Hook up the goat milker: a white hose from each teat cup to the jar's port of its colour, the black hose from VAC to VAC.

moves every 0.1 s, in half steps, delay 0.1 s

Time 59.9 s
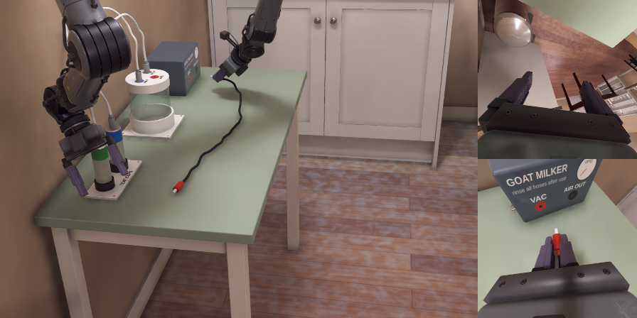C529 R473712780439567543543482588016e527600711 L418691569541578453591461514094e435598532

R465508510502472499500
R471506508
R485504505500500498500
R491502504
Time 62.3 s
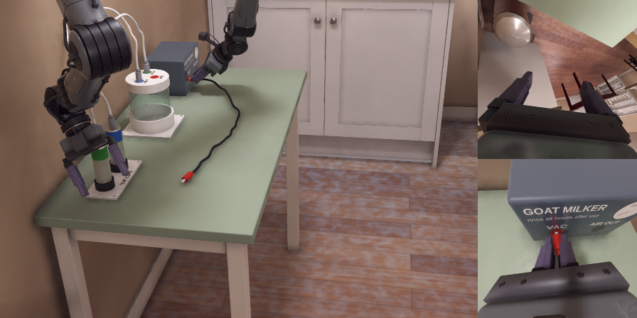C529 R454714785431567529520479596016e509603721 L419691569541578453591460514094e435598532

R423488512501498513500
R423488510
R421486512503496515500
R421486512505496515500
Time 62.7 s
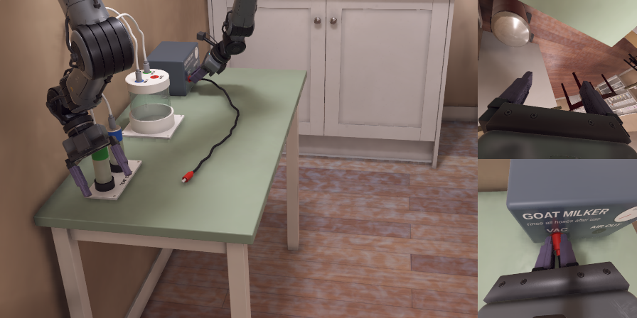C529 R453714786432567529520480596016e507603722 L420691569541578453591460514094e435598532

R425488511
R453492507504498509500
R479496503503500505500
R483496502501500504500
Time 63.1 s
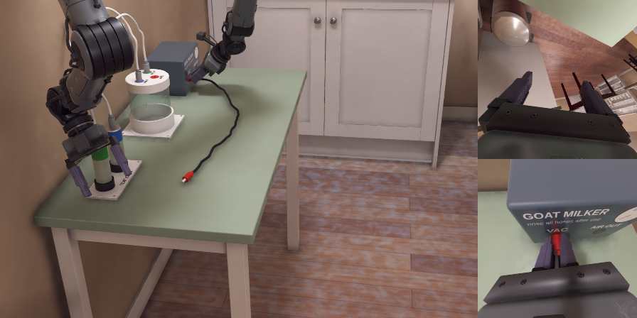C529 R453714785432567529520479596016e508603722 L420691569541578453591460514094e435598532

R483496502
hold
hold
R481496502501500504523
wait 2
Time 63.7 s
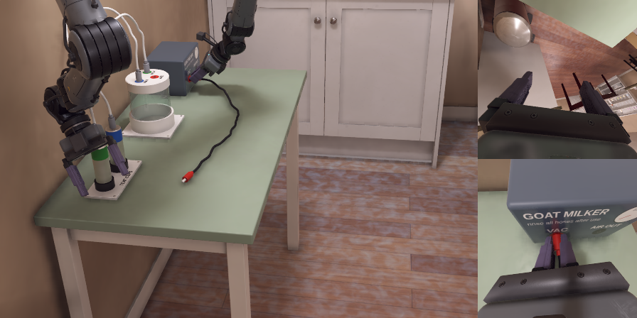C529 R453714785432567529520479596016e508603721 L418691569541578453591461514094e435598532

hold
R490502498
hold
R500492490
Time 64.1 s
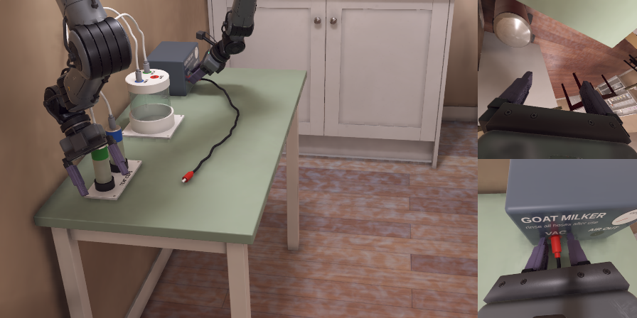C529 R452713786431566530521479595039e508603721 L418691569541578453591461514094e435598532

R522472478
R550450465496502501500e601446498
R572432449491506504500
R563430433470518513500
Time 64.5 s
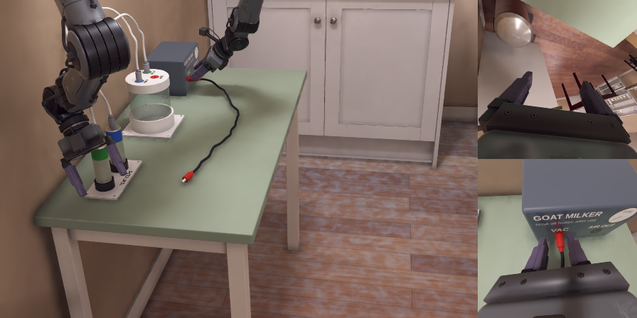C529 R459705781431566529522481596039e528592720 L418691569541578453591461514094e435598532

R544440420441536525500
R530454419421548528500
R524468417413550526500
R519476414412550522500
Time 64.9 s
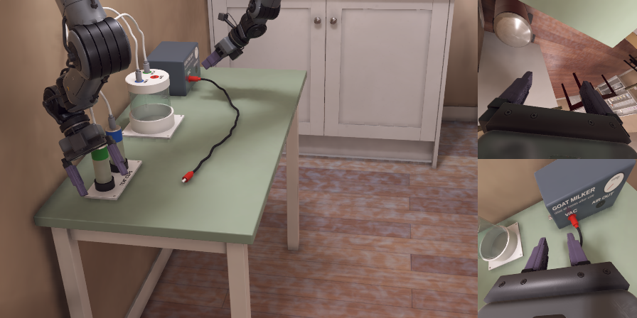C529 R469693763427566518548530583039e542580717 L418691569541578453591461514094e435598532

R513482411411550518500
R509486412409552511500
R507490411410550507500
R507494411409550503500
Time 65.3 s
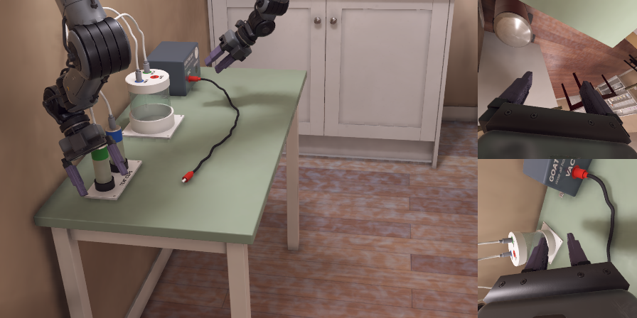C529 R472690744424565503564574522039e548576711 L418691569541578453591461514094e435598532

R505498409408550498500
R503500410409548493500
R502502408410548489500
R502504408410548482500
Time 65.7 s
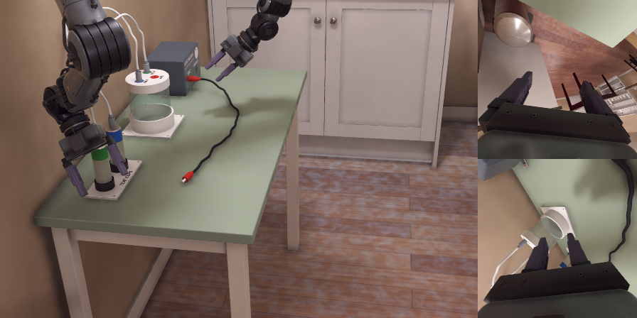C529 R473689724424564487560561448039e552577704 L418691569541578453591461514094e435598532

R502504408411548478500e505520460
R501506410411548475500
R499508409413548469500
R496510413416546465500
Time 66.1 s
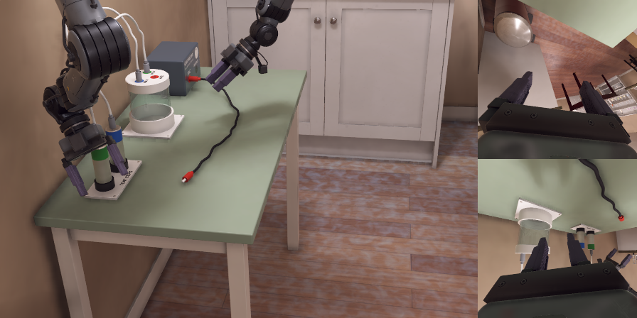C529 R473690704428562471537499407039e552581695 L418691569541578453591461514094e435598532

R496512413417546461500
R499512411418546456500
R498514413421546452500
R495514417424546449500
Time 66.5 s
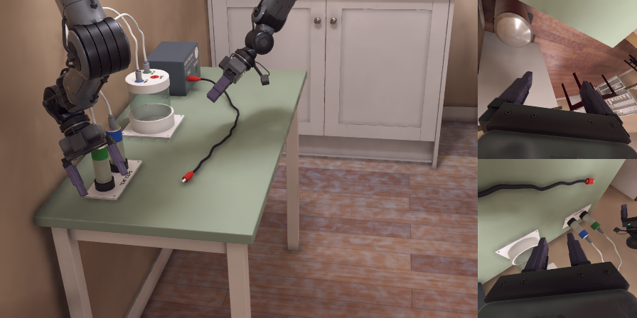C529 R473693687433562458500444417039e551586689 L418691569541578453591461514094e435598532

R493516418427544443500
R494518420428544440500
R494518422431544436500
R493520426436544433500
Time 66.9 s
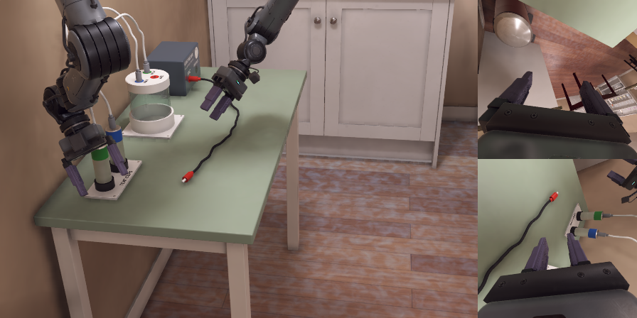C529 R472696668443561445448421467039e547593681 L418691569541578453591461514094e435598532

R490522430439544430500
R490524432442544426500
R486524437446544423500
R483528444456536434500
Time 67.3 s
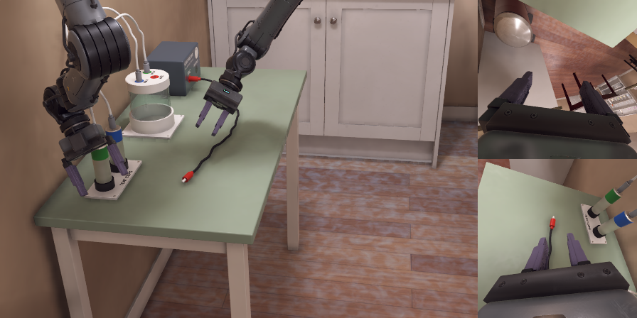C529 R470702650456559432410466528039e537604672 L418691569541578453591461514094e435598532

R476532453472524454500
R473532467488512474500
R475528477496504491500
R482520489
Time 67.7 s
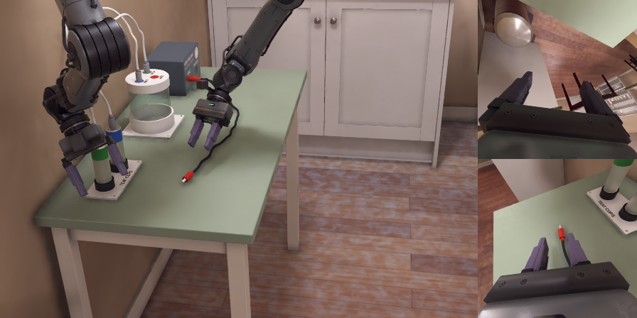C529 R465708642463559428411499545039e530609669 L418691569541578453591461514094e435598532

R492508498
hold
R500500500
hold
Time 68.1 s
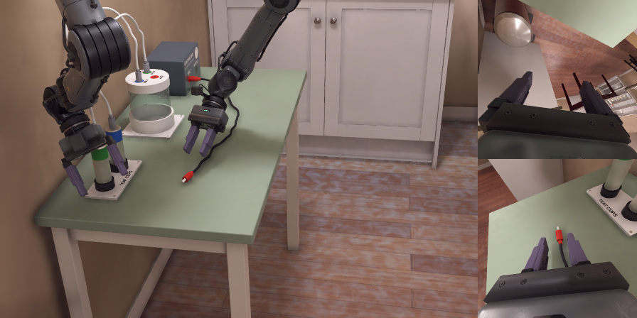C529 R463710640463559428411500546039e527611669 L418691569541578453591461514094e435598532

R494510490500498500492
R483530475500496500500
R475542465500496500500
R479542466500496500500
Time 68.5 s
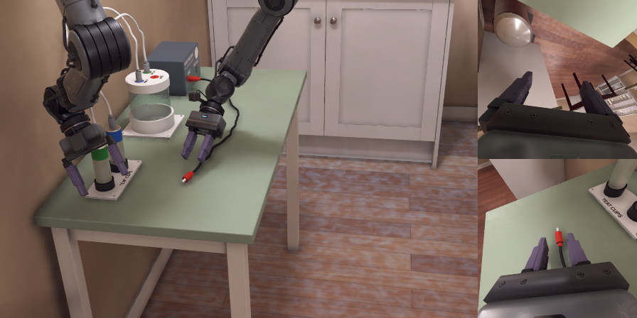C529 R460716635464558427410500544035e521614668 L418691569541578453591461514094e435598532

R488538474
R492532482
R495522488
hold
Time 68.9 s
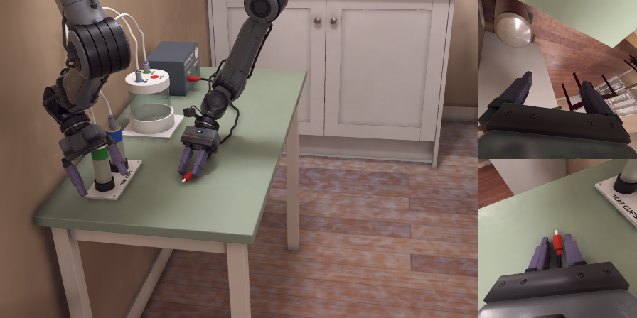C529 R457723631465558427410500543031e514617669 L418691569541578453591461514094e435598532

hold
hold
R502500500500500500469
hold
hold
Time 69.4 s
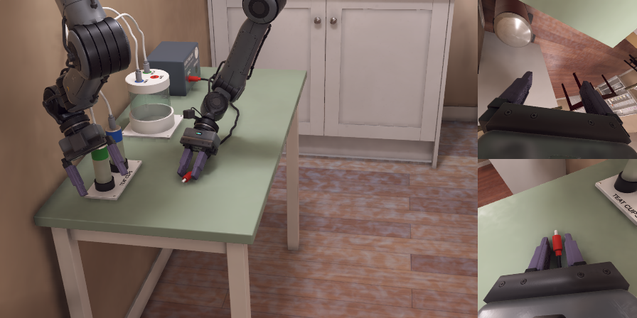C529 R457723631465559427410500543031e514617669 L418691569541578453591461514094e435598532

hold
hold
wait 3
R498472508
R495440519501498502500
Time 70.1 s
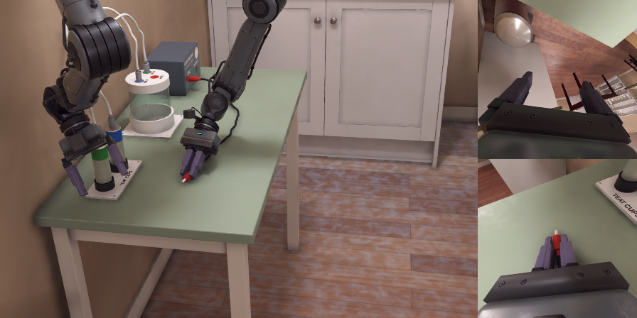C529 R457722631465559427410500543016e516616668 L418691569541578453591461514094e435598532

R494414534513496515500
R489398547523492532500
R486394558535488543500
R479400571544486550500
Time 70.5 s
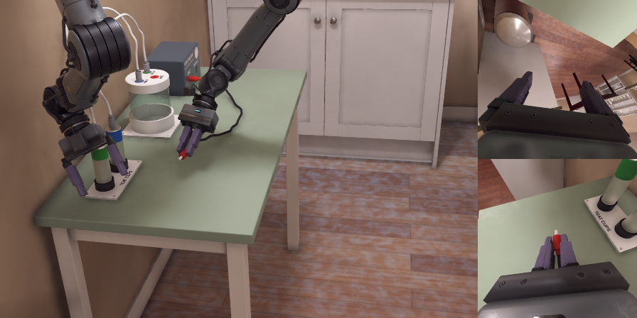C529 R456702640459562433409480537016e534606665 L418691569541578453591461514094e435598532

R477406579553482552500
R475412587560478551500
R473420596567474547500
R469426602571472540500e538456503
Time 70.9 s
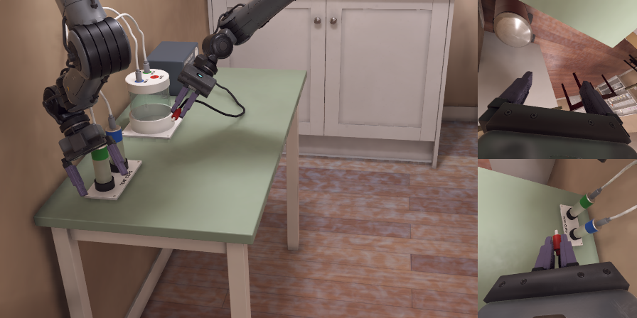C529 R451684655445567449419442512016e545595666 L418691569541578453591461514094e435598532

R468434606575470532500e528466505
R468442609578468525500e520476511
R466450615583466516500e511488521
R466460617584462508500
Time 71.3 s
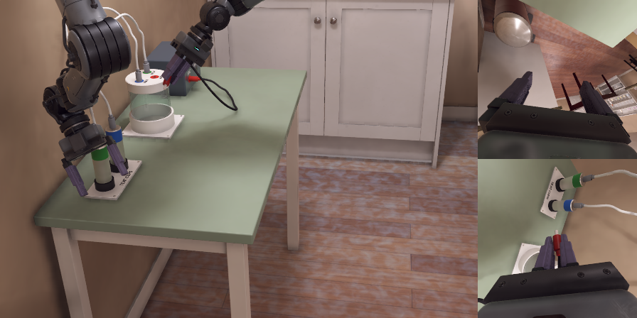C529 R443668681436574479442435450016e552587670 L418691569541578453591461514094e435598532

R464470617582458499500
R463480612580458491500
R467494595569462486500
R473508570551470484500
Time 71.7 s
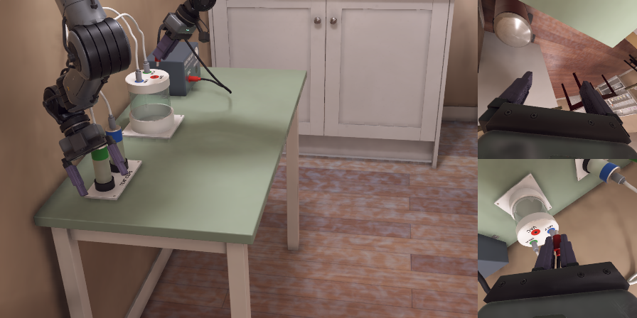C529 R436662704439579504462475411016e550590677 L418691569541578453591461514094e435598532

R481516545528482488500
R488518524509494496500
R496514509
R498508501
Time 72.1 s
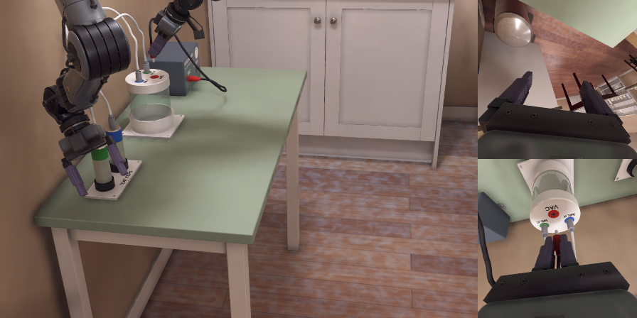C529 R432665715444581515475500403016e545596682 L418691569541578453591461514094e435598532

hold
hold
R500500500
hold
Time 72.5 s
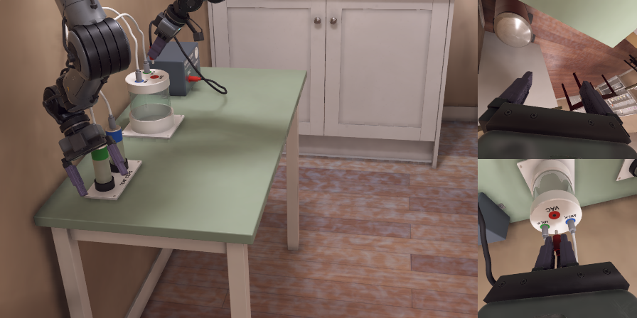C529 R431666715444581515475500403016e544596682 L418691569541578453591461514094e435598532

hold
R500514500
R500528500
R500534500
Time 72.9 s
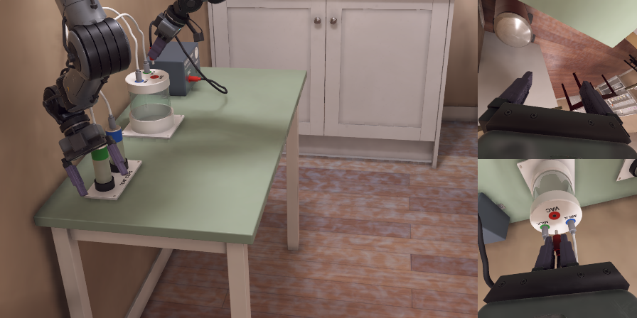C529 R431667715444581515475500403016e544597681 L418691569541578453591461514094e435598532

R500532500
R500528500
R500524500
R500520500
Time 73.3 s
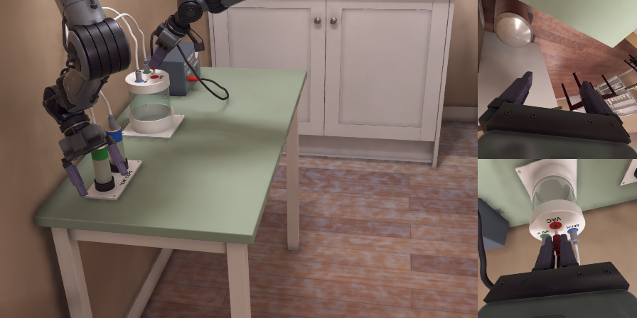C529 R431675715444581515475500403016e542599680 L418691569541578453591461514094e435598532

R502518500
R502516499
R503516497499500498500
hold
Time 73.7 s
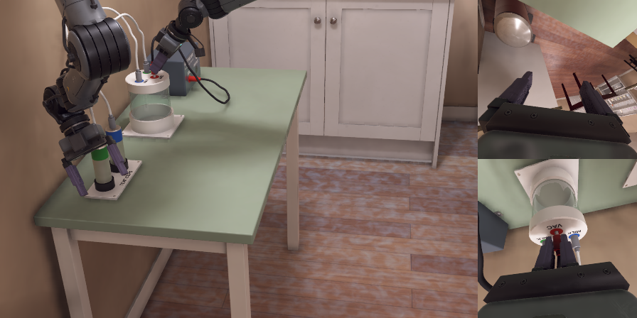C529 R431678715443581515475500403016e541600679 L418691569541578453591461514094e435598532

R503512497
hold
hold
R505516495499500496500
R508524494
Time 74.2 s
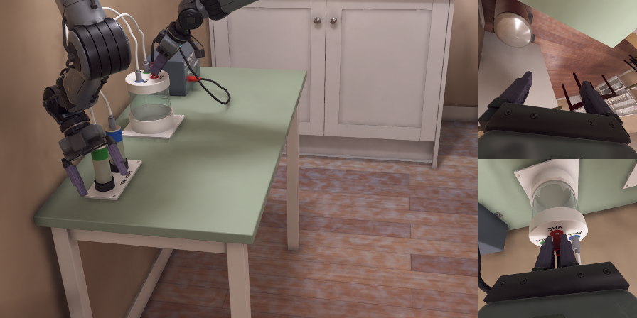C529 R431679715443581515475500403016e541600679 L418691569541578453591461514094e435598532

R509530490498500493500
R511536488496500491500
R511538488
R513536489
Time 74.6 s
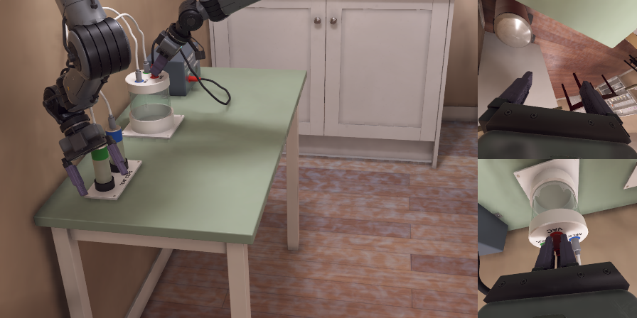C529 R431680715443581515474500403016e540601678 L418691570541578453591461514094e435598532

R513530489
R511528488
R508518494498500493500
R503508497499498496500
R502504499
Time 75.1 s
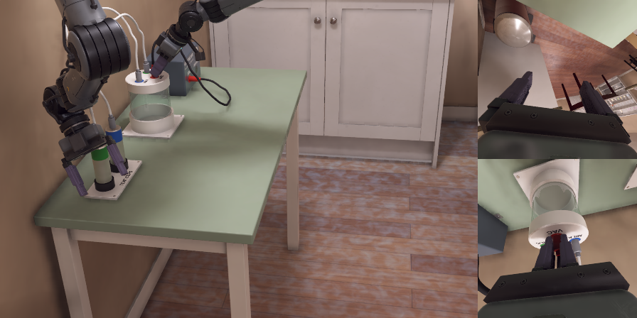C529 R431680715443581515475500403016e540601679 L418691569541578453591461514094e435598532

hold
R502504499499500498500
hold
R502504499500500498523
hold
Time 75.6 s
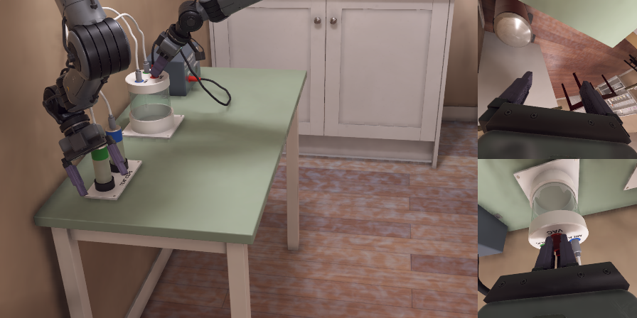C529 R431680715443581515475500403016e540601679 L418691569541578453591461514094e435598532

hold
R502504499499500498500
hold
hold
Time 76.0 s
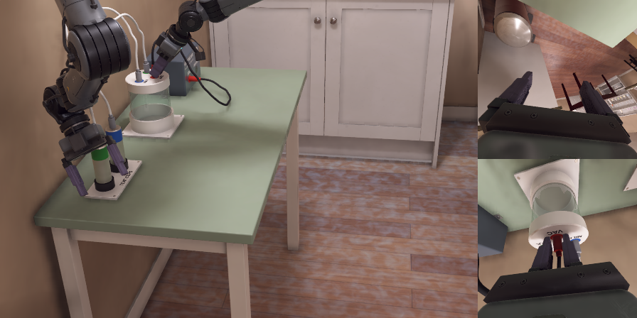C529 R431681715444582514475500403038e540601679 L418691569541578453591461514094e435598532

hold
hold
R502496499
R518474494
R537450490
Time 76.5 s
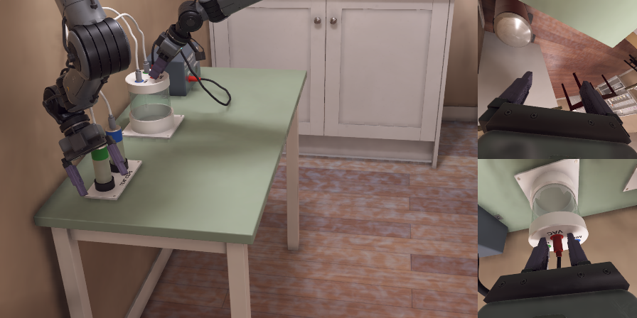C529 R432680714444582514475500403039e542599679 L418691569541578453591461514094e435598532

R554424488
R565406485
R568400483
R566404483e561394486
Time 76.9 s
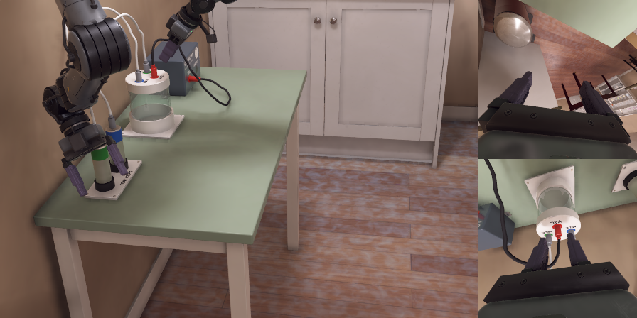C529 R445662712444582514475500403039e556581679 L418691569541578453591461514094e435598532

R548426487e537430456
R530450493e504492406
R516468504501500502500e461556363
R514478501e420592347
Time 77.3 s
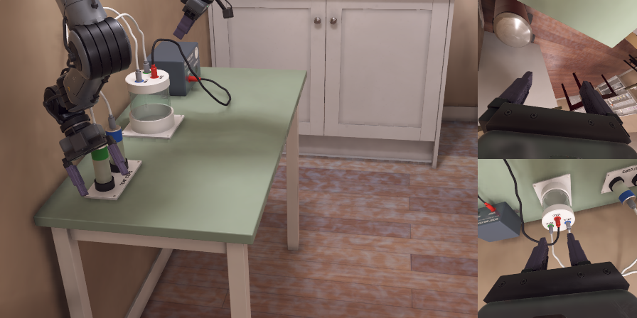C529 R454648709444582514475500403039e560573669 L418691569541578453591461514094e435598532

R512488493498500500500e412584378
R506498491e448542442
hold
hold
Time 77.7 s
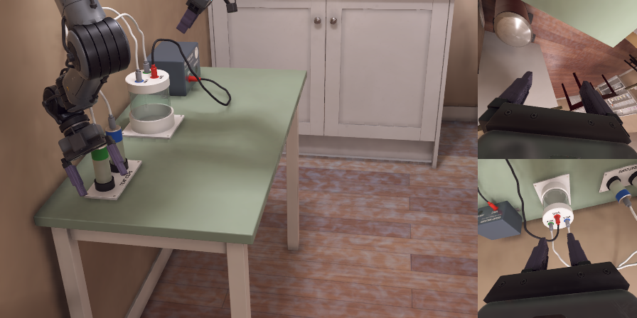C529 R456645708444581514475500403039e546588644 L418691569541578453591461514094e435598532

hold
hold
hold
hold
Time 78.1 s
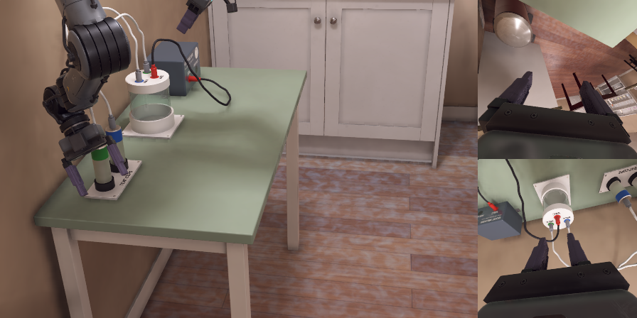C529 R456645709444582514475500403039e546588644 L418691569541578453591461514094e435598532

hold
hold
hold
hold
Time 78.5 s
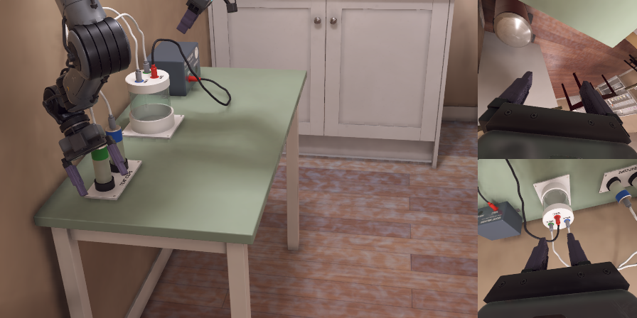C529 R456645709444582514475500403039e546588644 L418691569541578453591461514094e435598532

hold
hold
hold
hold
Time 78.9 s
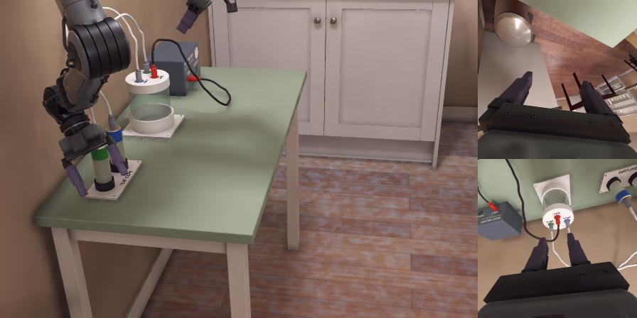C529 R456645709444582514475500403039e546588644 L418691569541578453591461514094e435598532

done
